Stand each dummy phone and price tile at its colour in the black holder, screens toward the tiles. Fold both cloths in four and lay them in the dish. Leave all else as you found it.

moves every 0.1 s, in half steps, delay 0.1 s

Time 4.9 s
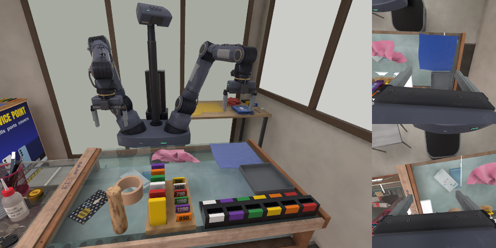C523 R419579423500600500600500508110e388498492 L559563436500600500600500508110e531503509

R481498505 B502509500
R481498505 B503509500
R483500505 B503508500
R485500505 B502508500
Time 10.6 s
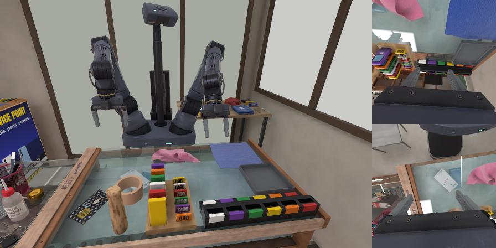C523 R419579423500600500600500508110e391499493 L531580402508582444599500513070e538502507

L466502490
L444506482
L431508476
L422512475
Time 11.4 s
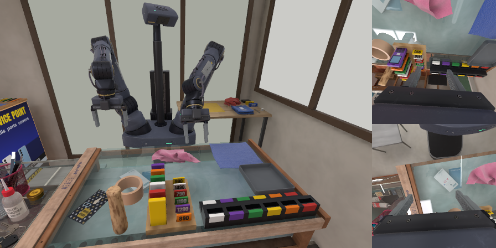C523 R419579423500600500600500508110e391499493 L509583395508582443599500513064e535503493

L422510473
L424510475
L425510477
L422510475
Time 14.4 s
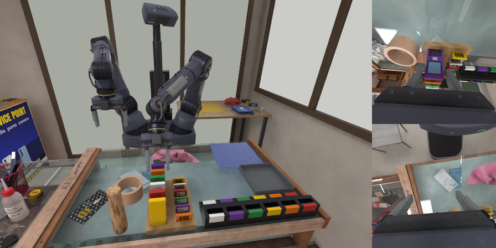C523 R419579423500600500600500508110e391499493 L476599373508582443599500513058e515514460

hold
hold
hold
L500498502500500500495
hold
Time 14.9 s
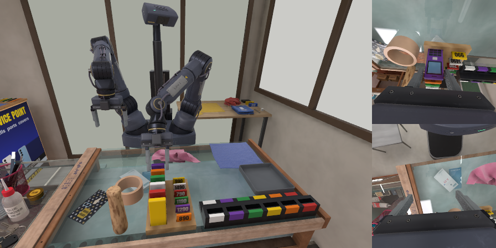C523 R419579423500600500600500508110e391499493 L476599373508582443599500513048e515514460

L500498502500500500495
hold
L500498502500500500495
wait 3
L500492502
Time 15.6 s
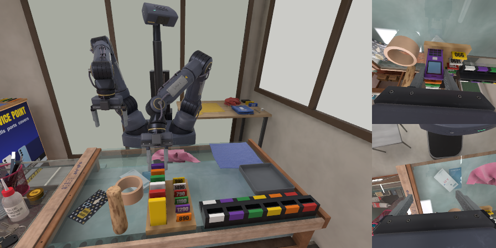C523 R419579423500600500600500508110e391499493 L476599373508582444599500513045e515514460

L500482502
L500472502
L500468502
L501470504
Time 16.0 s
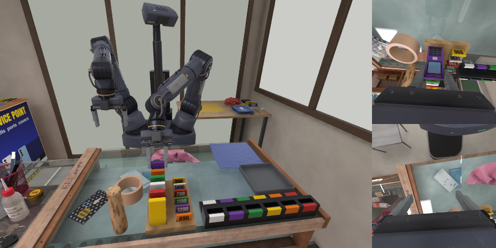C523 R419579423500600500600500508110e391499493 L476595373508582443599500513045e516514461

L500476502
L500486502
hold
hold
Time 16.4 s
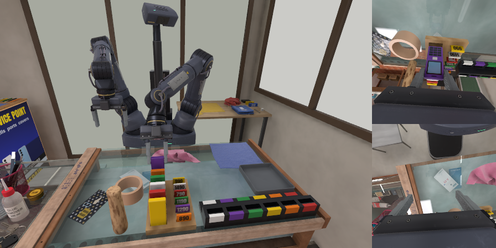C523 R419579423500600500600500508110e391499493 L476591373508582444599500513045e517513463

L505484503
L511472504
L531470505
L554478507
L572488505
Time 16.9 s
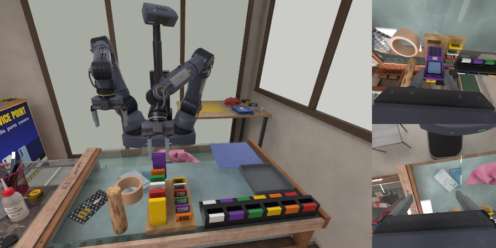C523 R419579423500600500600500508110e391499493 L480587373508582443599500513045e521511466

L577494500
L577498488
L574500473
L571498463
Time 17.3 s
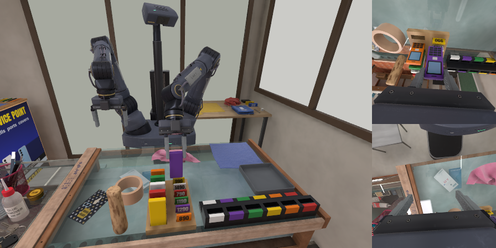C523 R419579423500600500600500508110e391499493 L494586373508582444599500513045e527510469

L570498459
L570498457
L570498457
L570498457
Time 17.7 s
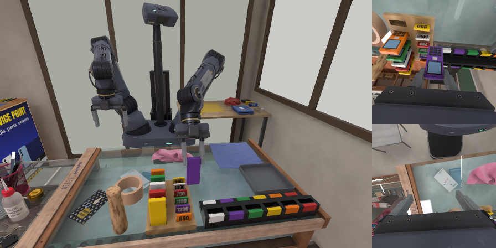C523 R419579423500600500600500508110e391499493 L508586364508582444599500513045e532514466

L568498457
L568498457
L570498457e528536473
L567500454e527542469
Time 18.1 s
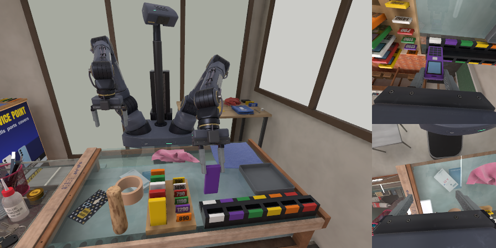C523 R419579423500600500600500508110e391499493 L525586353508582444599500513045e538521460

L561504453
L546506459
L533504470
L516500485
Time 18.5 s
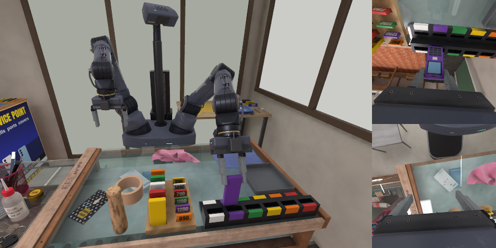C523 R419579423500600500600500508110e391499493 L535587344507582444599500513045e541528454

hold
hold
L498498502
hold
hold
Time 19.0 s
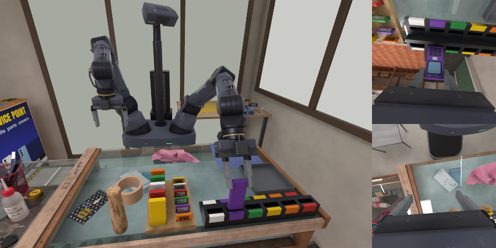C523 R419579423500600500600500508110e391499493 L537587342508582444599500513045e541530453

hold
hold
hold
L498496502
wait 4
L500502500
L500506500
L498510502
L498510502
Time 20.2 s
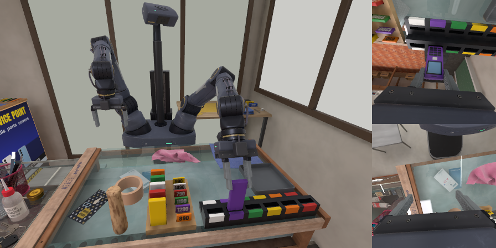C523 R419579423500600500600500508110e391499493 L537588341508582444599500513045e541530452

L500512502
L500510502498500500500
L498510502
L498508500
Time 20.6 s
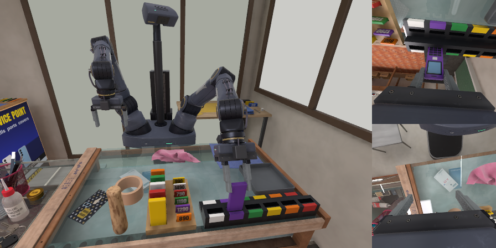C523 R419579423500600500600500508110e391499493 L537591342508582443599500513045e541531452

L498510500
L500510500
L500510502
L500510502
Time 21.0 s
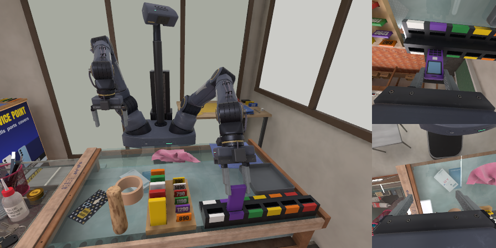C523 R419579423500600500600500508110e391499493 L537593342507582443599500513045e541531452

L500498502
hold
hold
hold
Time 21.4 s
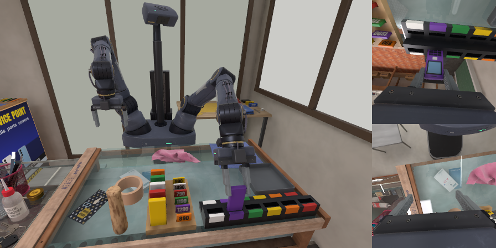C523 R419579423500600500600500508110e391499493 L537593342507582443599500513045e541531452

hold
hold
L498498502500500500510
L498498500500500500506
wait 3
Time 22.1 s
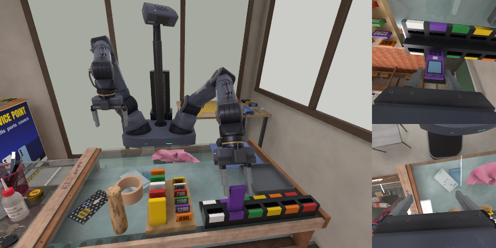C523 R419579423500600500600500508110e391499493 L537593341507582443599500513051e541531452

hold
L501498504
hold
hold
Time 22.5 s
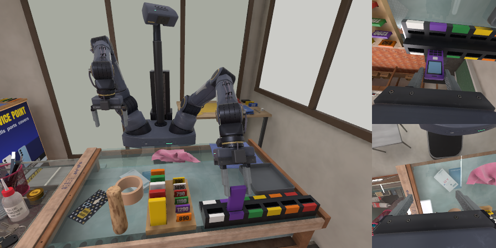C523 R419579423500600500600500508110e391499493 L537593342507582443599500513051e541531452

hold
hold
L498484513
L496470521
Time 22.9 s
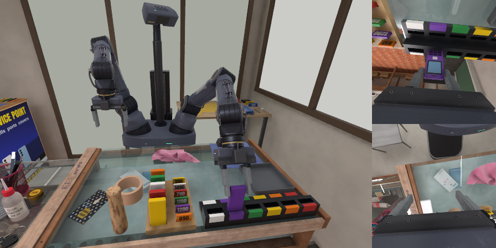C523 R419579423500600500600500508110e391499493 L537593342507582443599500513051e541531452

L495460527
L494466525
L497478517
L499492506
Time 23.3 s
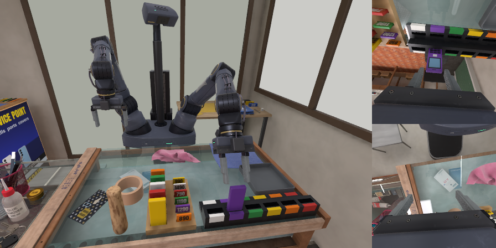C523 R419579423500600500600500508110e391499493 L536586347507582443599500513051e541526457

hold
hold
hold
L484496511500500500507
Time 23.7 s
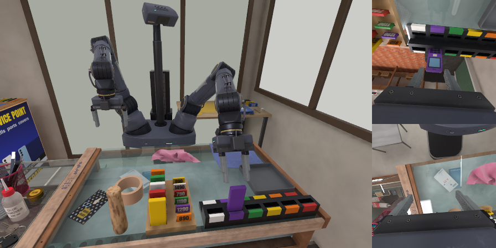C523 R419579423500600500600500508110e391499493 L536586347507582443599500513051e542526457

L465494520
L441492533
L426492540
L418496541
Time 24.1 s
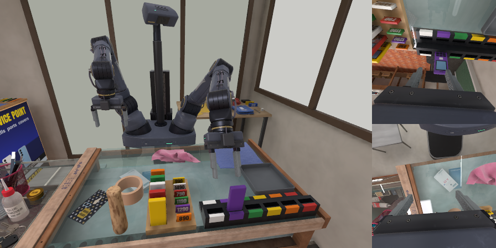C523 R419579423500600500600500508110e391499493 L528585351507582443599500513058e539522459

L417498537
L415500537
L417502535
L415502535
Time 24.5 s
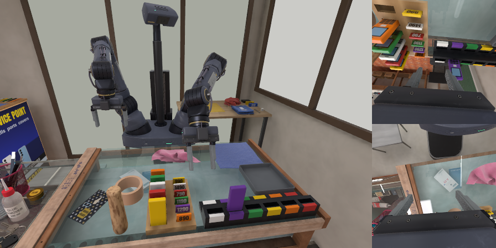C523 R419579423500600500600500508110e391499493 L511585359508582443599500513058e533516463

L415502535e470488501
L415502535e469490499
L418504533e465494498
L418510529e460496493
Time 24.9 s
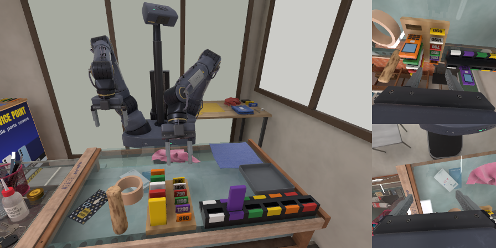C523 R419579423500600500600500508110e391499493 L493586366508582443599500513058e526513464

L419518527e459500489
L434518520e465502486
L451518513e471506487
L478518500e483508485
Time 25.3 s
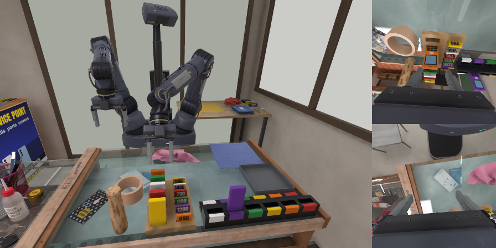C523 R419579423500600500600500508110e391499493 L478589371508582443599500513058e518513463

L494524491e491514481
L503524483
L503526483
L503524483
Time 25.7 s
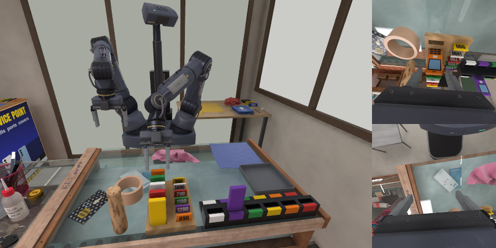C523 R419579423500600500600500508110e391499493 L476595368508582444599500513058e515515460

L503524485
L505514491
L502504498
hold
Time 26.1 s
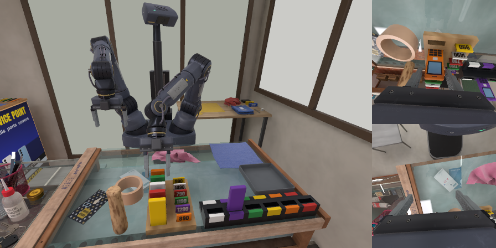C523 R419579423500600500600500508110e391499493 L477599365508582443599500513058e514517456

hold
L500498502500500500495
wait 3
L500498502500500500495
hold
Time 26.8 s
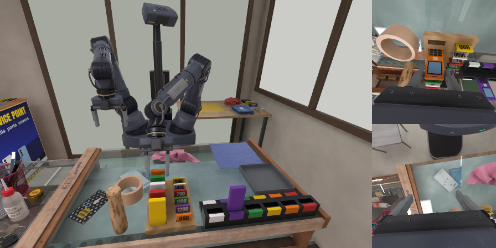C523 R419579423500600500600500508110e391499493 L477599365508582443599500513053e514518456

L500498502498500500495
hold
L500500502500500500495
hold
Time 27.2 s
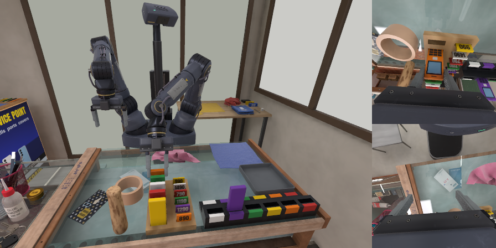C523 R419579423500600500600500508110e391499493 L477599365507582443599500513046e514517456

hold
hold
L501488504
L501478504
L500470502500500500505
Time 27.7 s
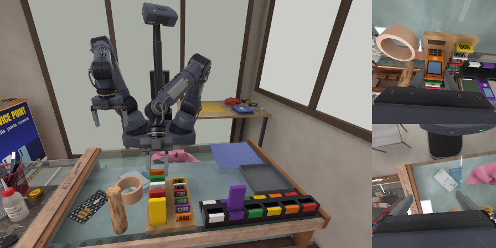C523 R419579423500600500600500508110e391499493 L477598365508582443599500513045e514517457

L502470502
L502464502
L507462503
L525462504
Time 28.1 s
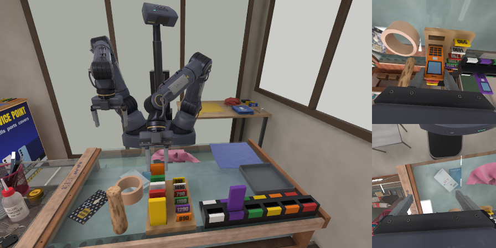C523 R419579423500600500600500508110e391499493 L477592365508582444599500513045e515516458

L548468506
L570480508
L581492508
L588500503
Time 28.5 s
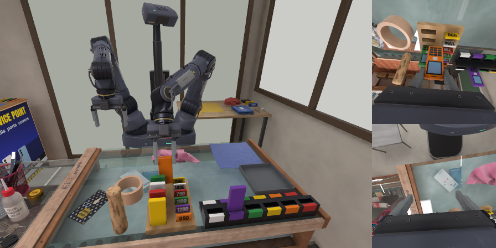C523 R419579423500600500600500508110e391499493 L485586366508582443599500513045e521513463

L587500499
L586498495
L584498493
L586496491e542510509
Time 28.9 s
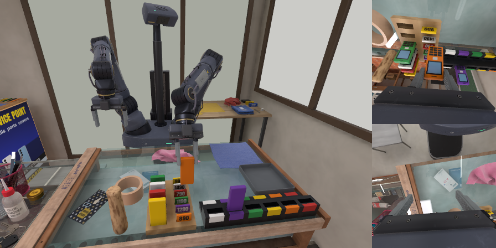C523 R419579423500600500600500508110e391499493 L504586365507582444599500513045e529513467

L588498492e542512507
L586498493e538510507
L584498491e534512506
L586498491e533514504
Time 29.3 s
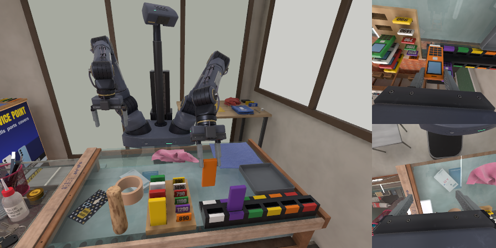C523 R419579423500600500600500508110e391499493 L522586363507582444599500513045e538515468

L586498491e533516502
L586498493e535518502
L586498493
L584498493
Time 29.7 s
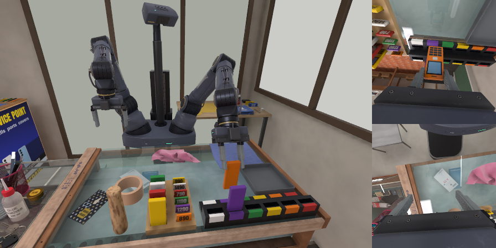C523 R419579423500600500600500508110e391499493 L540586360507582444599500513045e545518469

L584498493
L584498493
L586498491
L584498491
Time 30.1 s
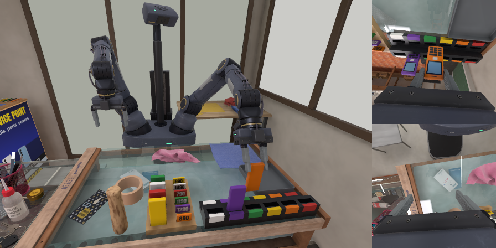C523 R419579423500600500600500508110e391499493 L558586358507582444599500513045e552523469

L583498489498500498500
L573500479
L563504466
L542506462
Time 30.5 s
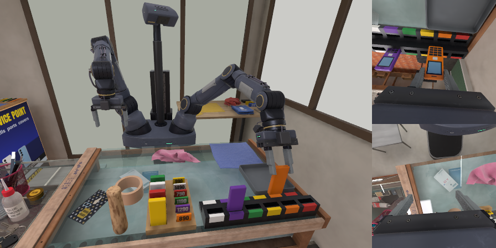C523 R419579423500600500600500508110e391499493 L575586355507582443599500513045e557530465

L526504463
L510500478
hold
hold
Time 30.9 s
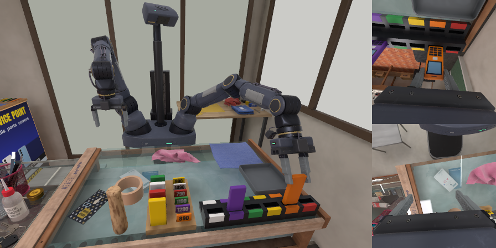C523 R419579423500600500600500508110e391499493 L582588347507582443599500513045e557539457

hold
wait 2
L496498503
L494500503
L494504503
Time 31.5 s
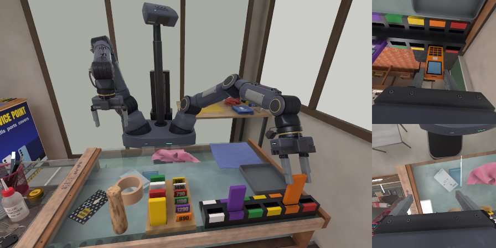C523 R419579423500600500600500508110e391499493 L582588347508582443599500513045e557539457

L496508503
L498510502
L500512502
L498508502500500500500
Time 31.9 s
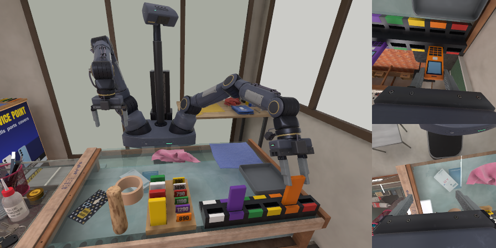C523 R419579423500600500600500508110e391499493 L582590348508582443599500513045e557539457

L498508502
L498508502
L498510502
L498510502
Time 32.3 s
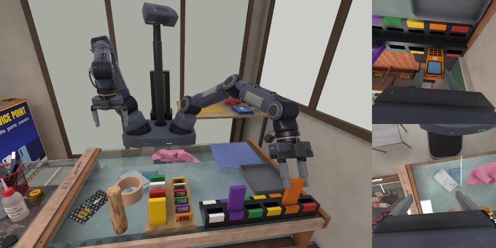C523 R419579423500600500600500508110e391499493 L582592348508582443599500513045e558540457

L498508502
L498504502
L498498502
hold
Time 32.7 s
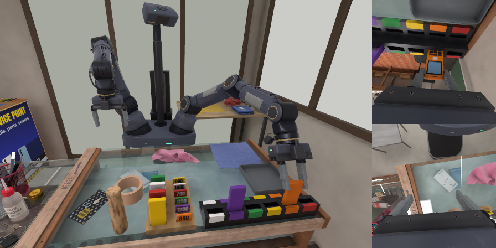C523 R419579423500600500600500508110e391499493 L582593348508582443599500513045e558540457

hold
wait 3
L498498502500500500510
L498498502500500500506
hold
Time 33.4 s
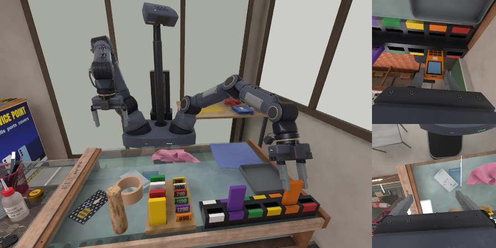C523 R419579423500600500600500508110e391499493 L582593348508582443599500513045e558540457

hold
hold
hold
hold
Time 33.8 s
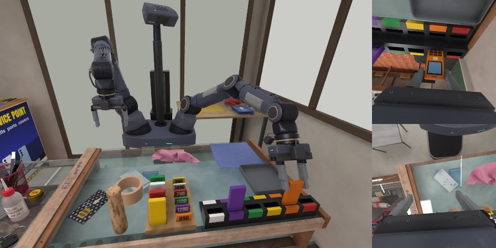C523 R419579423500600500600500508110e391499493 L582594348508582443599500513051e558540457

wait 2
L498482511
L496468521
L495462527
L494466525
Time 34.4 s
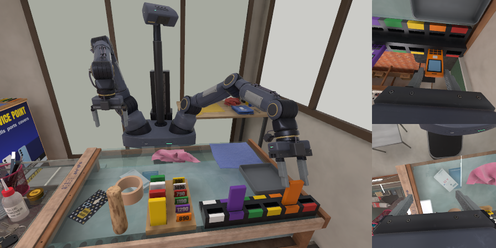C523 R419579423500600500600500508110e391499493 L581590350508582443599500513051e558536461

L497476517
hold
hold
hold
